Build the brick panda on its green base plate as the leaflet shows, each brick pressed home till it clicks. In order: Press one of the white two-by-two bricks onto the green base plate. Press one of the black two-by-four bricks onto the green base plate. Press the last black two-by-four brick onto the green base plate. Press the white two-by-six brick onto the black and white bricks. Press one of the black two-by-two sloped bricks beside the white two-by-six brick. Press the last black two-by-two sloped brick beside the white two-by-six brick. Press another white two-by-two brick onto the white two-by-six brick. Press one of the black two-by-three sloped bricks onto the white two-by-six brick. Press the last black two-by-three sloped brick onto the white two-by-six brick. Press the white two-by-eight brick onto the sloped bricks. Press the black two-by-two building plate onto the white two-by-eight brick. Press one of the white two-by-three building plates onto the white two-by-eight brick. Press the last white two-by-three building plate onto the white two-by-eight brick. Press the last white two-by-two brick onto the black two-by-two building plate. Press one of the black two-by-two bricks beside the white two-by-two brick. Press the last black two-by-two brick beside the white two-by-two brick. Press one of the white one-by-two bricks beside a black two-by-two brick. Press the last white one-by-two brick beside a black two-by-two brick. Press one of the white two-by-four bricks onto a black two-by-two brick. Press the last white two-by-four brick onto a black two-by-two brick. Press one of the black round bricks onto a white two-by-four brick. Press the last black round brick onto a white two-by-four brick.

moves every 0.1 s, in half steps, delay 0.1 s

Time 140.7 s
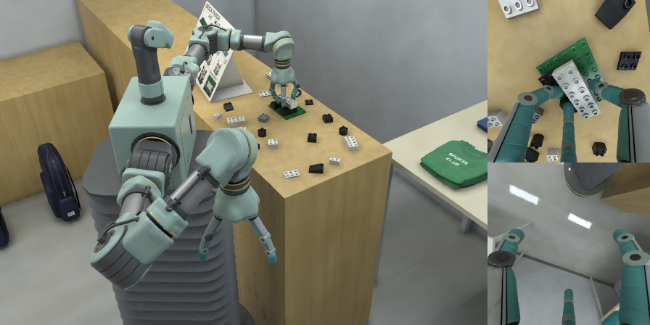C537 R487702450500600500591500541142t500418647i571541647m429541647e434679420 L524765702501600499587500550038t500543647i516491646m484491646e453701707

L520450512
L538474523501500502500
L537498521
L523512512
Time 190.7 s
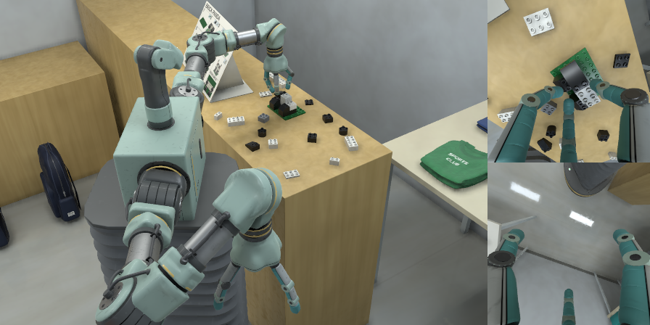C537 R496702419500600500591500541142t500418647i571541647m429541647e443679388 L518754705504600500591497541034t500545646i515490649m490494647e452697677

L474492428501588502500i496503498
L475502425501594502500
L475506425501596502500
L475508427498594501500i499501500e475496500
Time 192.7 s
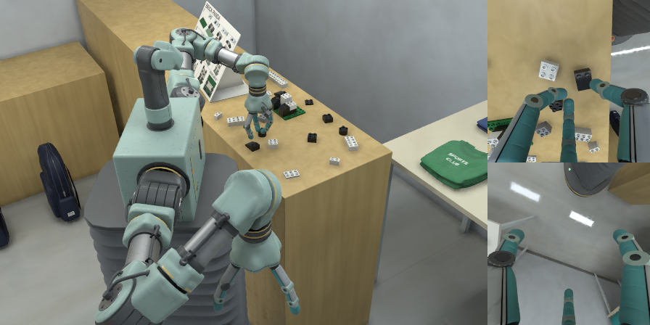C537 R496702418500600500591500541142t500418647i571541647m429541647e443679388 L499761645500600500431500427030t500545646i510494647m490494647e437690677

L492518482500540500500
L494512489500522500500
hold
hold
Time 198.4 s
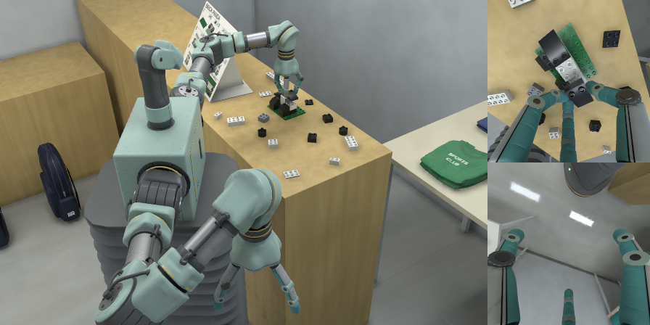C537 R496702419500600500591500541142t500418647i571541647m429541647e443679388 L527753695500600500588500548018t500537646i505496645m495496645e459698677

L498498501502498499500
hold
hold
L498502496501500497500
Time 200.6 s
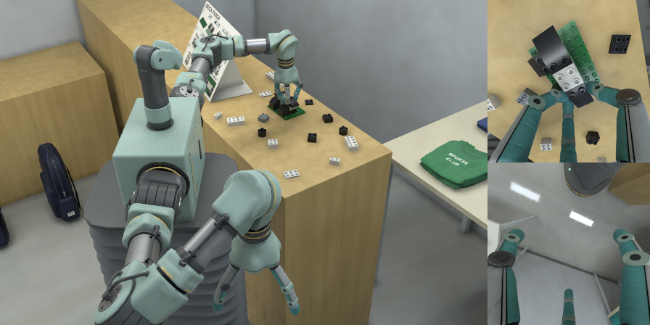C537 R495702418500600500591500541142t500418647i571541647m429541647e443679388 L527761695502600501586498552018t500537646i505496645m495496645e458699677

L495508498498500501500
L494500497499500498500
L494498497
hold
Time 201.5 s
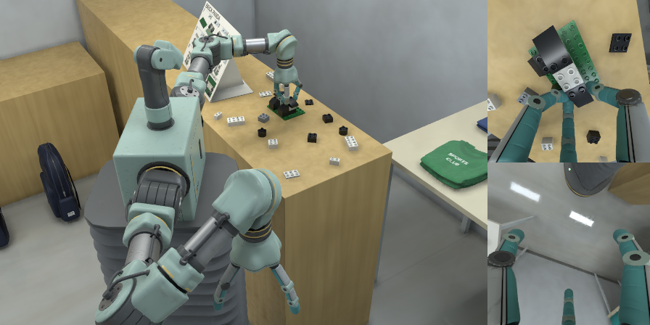C537 R496702419500600500591500541142t500418647i571541647m429541647e443679388 L527761695503600501586497551018t500538646i505496645m495496645e457698677

Lt500517499
Lt500509499i505498501
Lt500496500i507497502m496498502
Lt500492501i509496503m494497503
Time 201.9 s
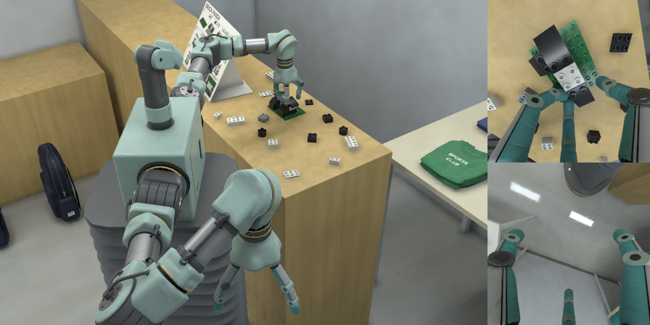C537 R496702419500600500591500541142t500418647i571541647m429541647e443679388 L527761695503600500586498551033t500553645i509495646m492495646e457698677

Lt500492501i509496504m492496503
Li508496504m492496503
Li506497504m492497503
Li503497503m495498502
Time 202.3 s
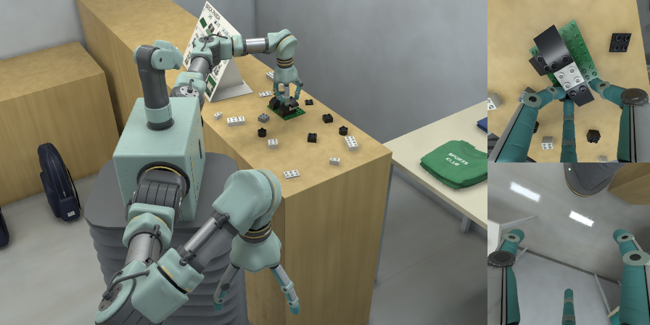C537 R496702418500600500591500541142t500418647i571541647m429541647e443679388 L527760694503600500586497551033t500545646i512493647m488493647e457698677

hold
L498504501i497501499m505502498
Li496501498
L500498500i495501497
L499474498m508504497
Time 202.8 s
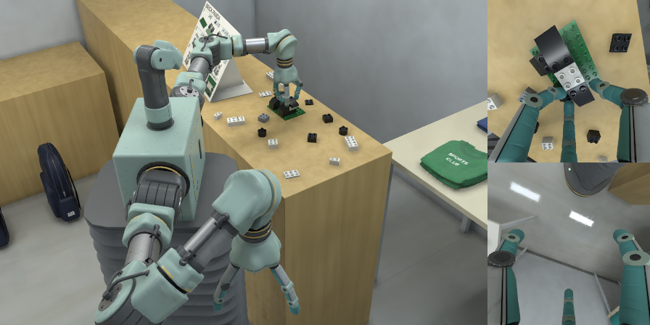C537 R496702418500600500591500541142t500418647i571541647m429541647e443679388 L527761695502600500586498551033t500545646i510494647m486492648e457698677

L503446494i499500499m509504496
L520428475500500500500i502500501m503501499
L543430453m498499501
L565444432499502503500i502499501
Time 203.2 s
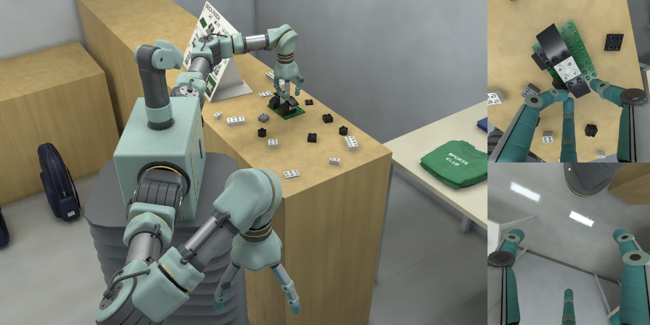C537 R496702419500600500591500541142t500418647i571541647m429541647e443679388 L529753693503600500586498551026t500545646i508495645m493496645e460698676

L573460425
L572474428i501500501
L562486438499500503500
L546498454
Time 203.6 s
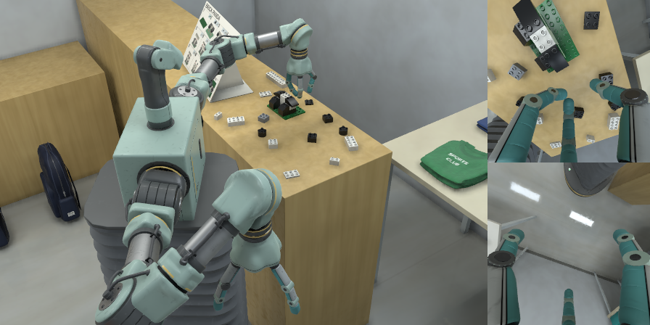C537 R496702419500600500591500541142t500418647i571541647m429541647e443679388 L539747682501600500586499551029t500545646i510494646m491494646e470700674

L530508467
L515510482
hold
hold
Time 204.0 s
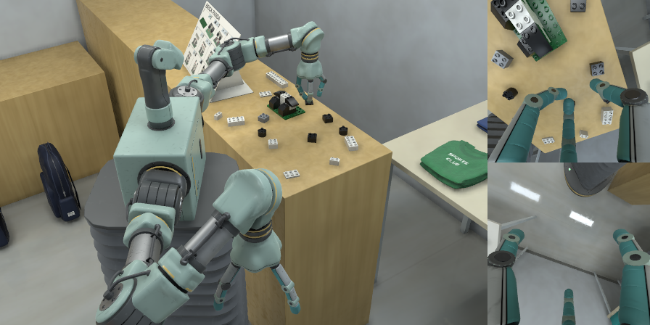C537 R496702419500600500591500541142t500418647i571541647m429541647e443679388 L546748676500600500586500551029t500545646i510494647m491494646e477702672

hold
hold
B499501500
B497506500
B493513500
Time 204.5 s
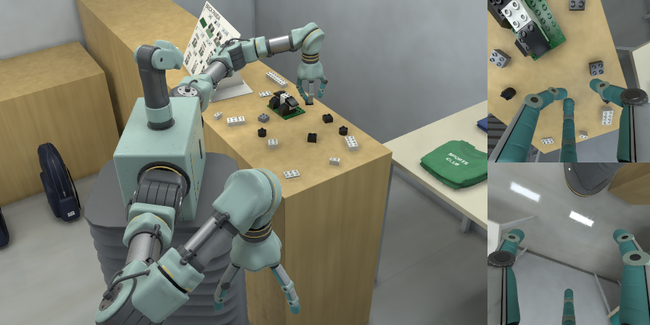C537 R496702419500600500591500541142t500418647i571541647m429541647e443679388 L547748676500600500586500551029t500545646i510494647m491494646e477702672

B489521500
B485528500
B481535500
B478541500
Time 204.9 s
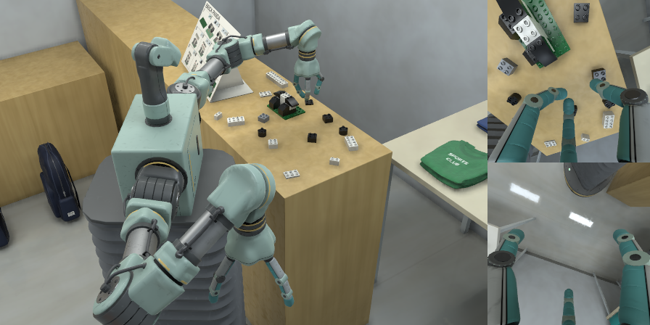C537 R492703425500600501591500541142t500418647i571541647m429541647e439679396 L543748682500600500586500551029t500545646i510494647m491494646e473702680

B475547500
B472552500
B469556500
B468560500
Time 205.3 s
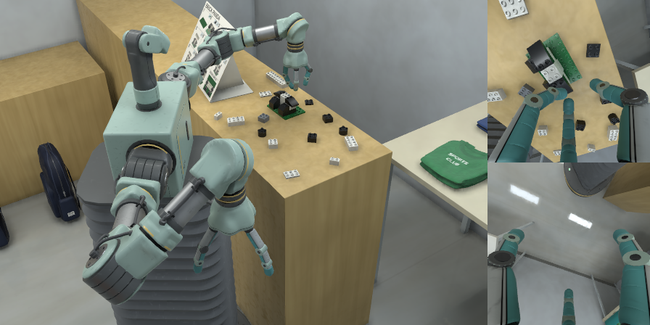C537 R483703445500600501591500541142t500418647i571541647m429541647e430679415 L534748702500600500586500551029t500545646i510494647m491494646e464702699

B466563500
B465566500
B464567500
B464568500
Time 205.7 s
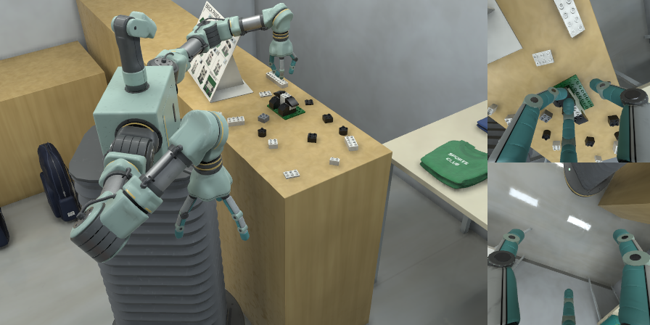C537 R471702471500600500591500541142t500418647i571541647m429541647e418679441 L522748728500600500586500551029t500545646i510494647m491494646e452702724

B463567500
B464567500
B465565499
B467562499
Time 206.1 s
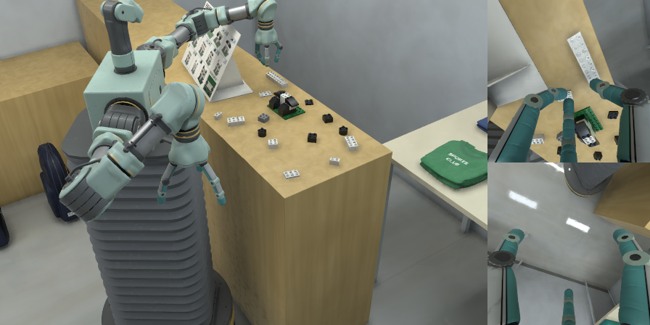C537 R458702500500600500591500541142t500418647i571541647m429541647e405679469 L509748756500600500586500551029t500545646i510494647m491494646e439702753

B469558500
B471554500
B473550500
B476545500
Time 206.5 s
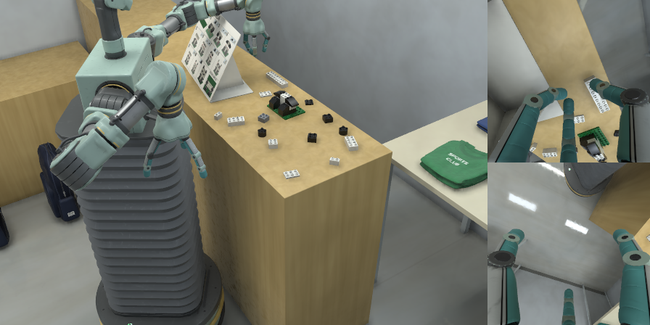C537 R446702525500600500591500541142t500418647i571541647m429541647e394679494 L497748781500600500586500551029t500545646i510494647m491494646e428702777

B479538500
B483532500
B487525500
B491518500
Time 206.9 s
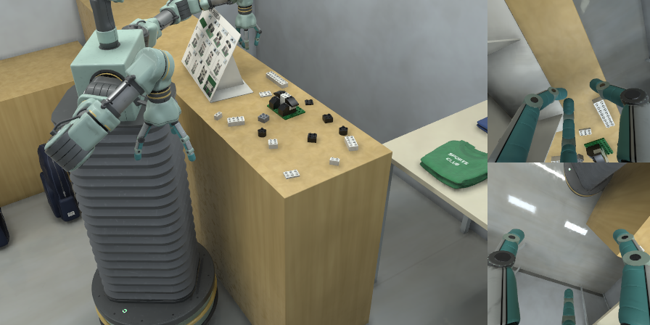C537 R438702541500600500591500541142t500418647i571541647m429541647e386679510 L489748798500600499586500551029t500545646i510494647m491494646e420702794

B494510500
hold
hold
hold
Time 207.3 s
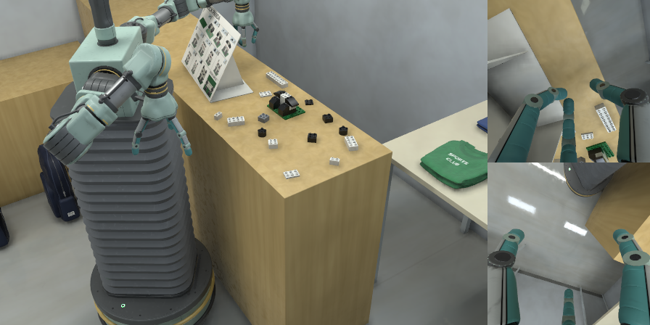C537 R436702547500600500591500541142t500418647i571541647m429541647e383679516 L487748803500600500586500551029t500545646i510494647m491494646e418702799

hold
hold
E499500
E486497
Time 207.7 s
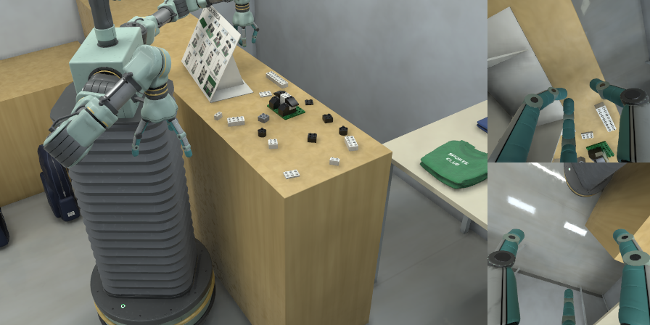C537 R436702546500600500591500541142t500418647i571541647m429541647e383679516 L487748802500600500586500551029t500545646i510494647m491494646e418702799

E458491
E423484
E394477
E381474
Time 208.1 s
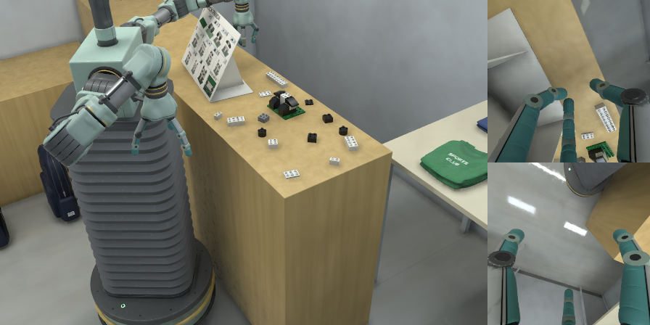C537 R436702546500600500591500541142t500418647i571541647m429541647e383679516 L487748803500600500586500551029t500545646i510494647m491494646e418702799

E389476
E415482
hold
hold
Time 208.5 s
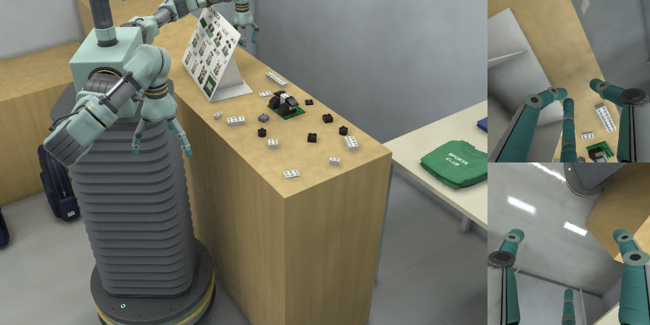C537 R436702546500600500591500541142t500418647i571541647m429541647e383679516 L487748803500600500586500551029t500545646i510494647m491494646e418702799

hold
hold
hold
hold
hold
